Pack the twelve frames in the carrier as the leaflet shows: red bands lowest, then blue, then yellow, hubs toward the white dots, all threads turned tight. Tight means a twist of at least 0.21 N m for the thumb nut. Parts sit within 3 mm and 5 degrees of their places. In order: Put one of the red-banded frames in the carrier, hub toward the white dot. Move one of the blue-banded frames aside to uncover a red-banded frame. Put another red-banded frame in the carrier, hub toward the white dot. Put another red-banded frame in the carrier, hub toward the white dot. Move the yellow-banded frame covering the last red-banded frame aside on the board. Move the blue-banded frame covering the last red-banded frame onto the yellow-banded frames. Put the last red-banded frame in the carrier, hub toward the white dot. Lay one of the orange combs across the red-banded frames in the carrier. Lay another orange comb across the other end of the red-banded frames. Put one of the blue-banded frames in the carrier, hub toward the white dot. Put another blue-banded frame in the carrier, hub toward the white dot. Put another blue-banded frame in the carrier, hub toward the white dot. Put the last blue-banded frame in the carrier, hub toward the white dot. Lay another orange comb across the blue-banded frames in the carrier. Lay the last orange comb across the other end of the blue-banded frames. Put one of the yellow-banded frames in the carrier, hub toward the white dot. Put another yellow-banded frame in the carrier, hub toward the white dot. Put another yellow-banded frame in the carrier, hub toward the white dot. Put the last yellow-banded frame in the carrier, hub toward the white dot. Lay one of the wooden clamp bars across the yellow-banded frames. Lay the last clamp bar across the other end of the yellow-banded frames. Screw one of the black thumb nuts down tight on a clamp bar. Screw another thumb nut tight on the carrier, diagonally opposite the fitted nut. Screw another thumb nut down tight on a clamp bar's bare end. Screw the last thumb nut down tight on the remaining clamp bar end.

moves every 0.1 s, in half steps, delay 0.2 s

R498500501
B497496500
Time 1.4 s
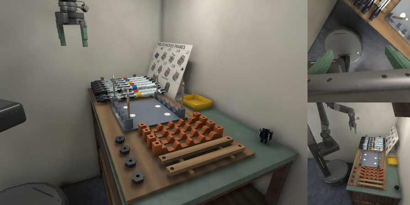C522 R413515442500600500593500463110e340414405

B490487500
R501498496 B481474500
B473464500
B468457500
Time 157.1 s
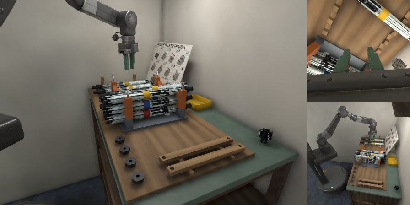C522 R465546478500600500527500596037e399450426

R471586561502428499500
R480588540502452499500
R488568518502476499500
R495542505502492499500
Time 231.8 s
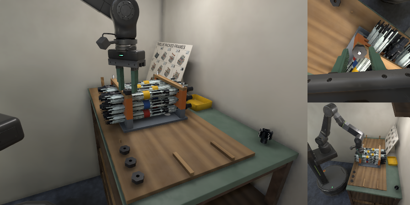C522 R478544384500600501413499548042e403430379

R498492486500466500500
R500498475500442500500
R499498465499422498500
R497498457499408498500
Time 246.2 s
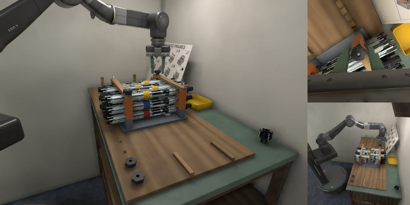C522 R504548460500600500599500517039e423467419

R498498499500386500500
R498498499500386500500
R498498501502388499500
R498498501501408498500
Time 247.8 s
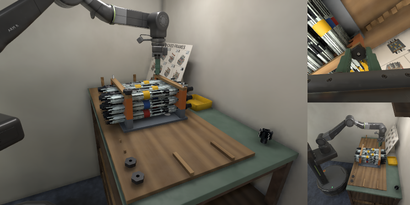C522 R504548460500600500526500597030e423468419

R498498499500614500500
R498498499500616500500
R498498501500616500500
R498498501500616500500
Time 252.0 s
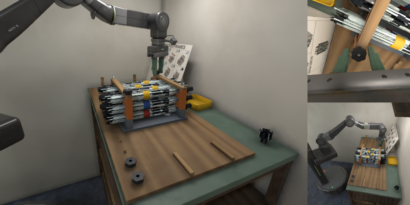C522 R504548460500600500457500410039e423468419

R498496499500386500500
R498498499500386500500
R498498499500384500500
R498498499500384500500
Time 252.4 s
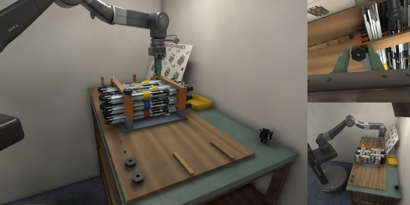C522 R504548460500600500542500409039e423468419

R498498499499386498500
R498498499499386498500
R496496499500384500500
R498498499500384500500
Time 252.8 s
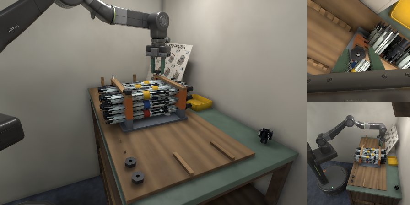C522 R504548460500600500596500474039e423468419

R498498499500386500500
R498498499500386500500
R498498499499384498500
R498498499501384498500
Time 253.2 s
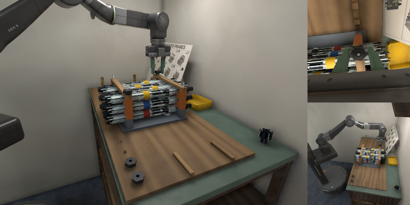C522 R504548460500600500582500557039e423468419

R498496499500390500500
R498496499500410500500
R498498501500434500461
R498498499500464500500
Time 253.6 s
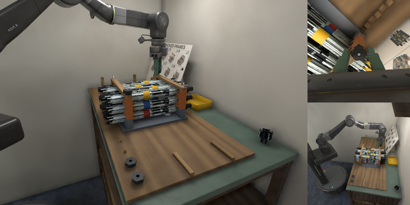C522 R504548460500600500513500599039e423468419

hold
hold
hold
hold
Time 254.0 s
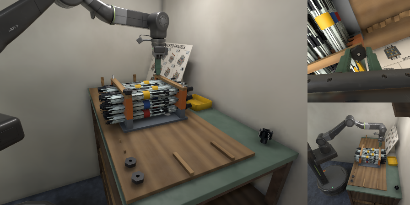C522 R504548460500600500490500599030e423468419

R498498499500504500500
R498498499500524500500
R498498499500550500500
R498498499500580500500
R498498499500604500500
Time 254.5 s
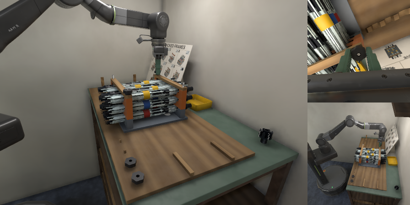C522 R504548460500600500503500600030e423468419

R498498499500614500500
R498498499500616500500
R498498499500614500500
R498498499500614500500
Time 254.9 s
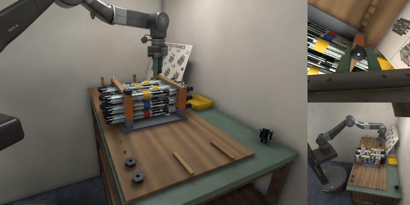C522 R504548460500600500572500569030e423468419

R498498499500616500500
R498498501500616500500
R498498501500616500500
R500498500500616500500
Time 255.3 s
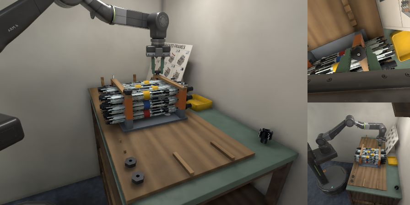C522 R504548460500600500599500490030e423468419

R500498500500614500500
R500498500500614500500
R500498500500616500500
R500498500500616500500
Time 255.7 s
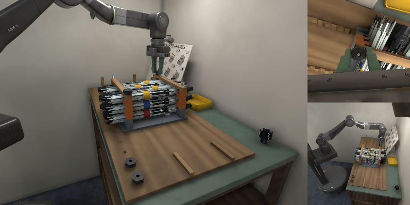C522 R504548460500600500556500417030e423468420

R501498498500616500500
R501498498499616498500
R501498498499614498500
R501498498500614500500
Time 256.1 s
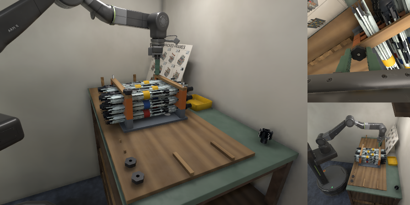C522 R504548460499600500473500404030e423468420

R501498498500616500500
R501498498500616500500
R499498498500616500500
R499498496500612500500
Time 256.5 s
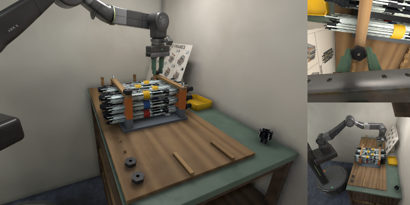C522 R504548460500600501409500459030e423468420

R499498496500592500500
R499498496500566500500
R499498496500534500500
hold
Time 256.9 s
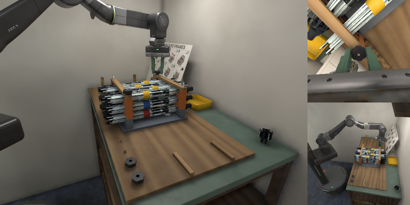C522 R504548460500600501405500532030e423468419

R499498496500502500500
hold
hold
R499498496500498500510
